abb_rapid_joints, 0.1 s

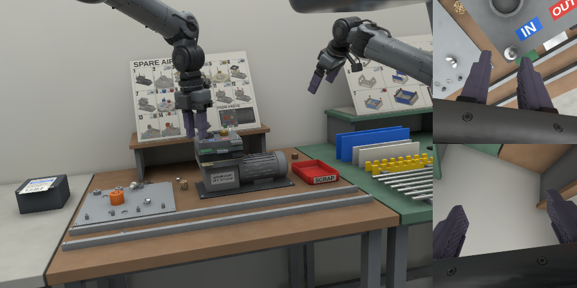R joints -19 2 5 138 -2 -82 -15, 416 -288 1135, 60 -8 -79, -17 96 -23, 94. L joints 84 42 -110 110 -68 -12 -88, 407 200 1052, 1 -1 -100, -91 -42 0, 33. Torso joints 642. Base. Camera -491 621 1268, 85 -46 -24, -49 -87 -9
T_ROB_R: MoveAbsJ [-18.9,1.9,4.7,137.6,-2.0,-81.6,-15.1], vmax, fine, tool0;
T_ROB_R: g_MoveTo 94.0;
T_ROB_L: MoveAbsJ [84.1,41.6,-110.3,110.2,-67.8,-12.4,-88.2], vmax, fine, tool0;
T_ROB_L: g_MoveTo 32.9;
Set_torso [641.5];
Set_base [0.0,0.0,0.0];

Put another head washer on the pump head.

T_ROB_R: MoveAbsJ [-18.9,2.0,4.7,137.7,-2.0,-81.6,-15.0], vmax, fine, tool0;
T_ROB_L: MoveAbsJ [86.6,47.2,-110.3,111.1,-68.6,-10.1,-95.7], vmax, fine, tool0;
Set_base [0.1,0.1,0.0];
